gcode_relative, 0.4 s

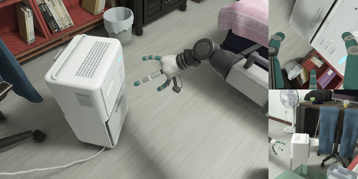R 846 -5 358, 65 41 -64, 54 34 77, 142, tips 0 -82 146, 71 41 147, -71 41 146. Camera 494 381 904, 48 -42 -77, -69 -72 -4

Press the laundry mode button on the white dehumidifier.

M2
